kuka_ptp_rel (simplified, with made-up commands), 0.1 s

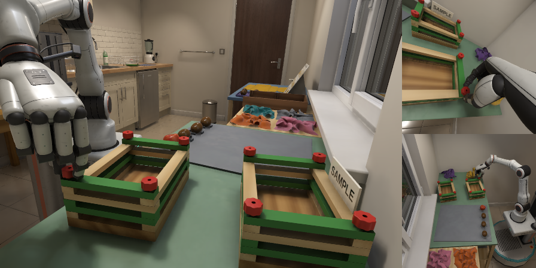R joints 70 14 91 15 58 -70, 370 -546 130, 1 0 -100, 87 -50 1, 8, tips 13 44 177, 31 84 179, 9 63 99, -14 59 87, -31 58 79. Torso joints 347. Base. Camera 689 -908 347, -18 93 -32, 98 20 4

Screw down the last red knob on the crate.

GRIP(0.3)
SET_thumb({thumb_x 1.8, thumb_y 0.3, thumb_z 0.0})
SET_index({index_x -1.2, index_y -0.3, index_z 0.3})
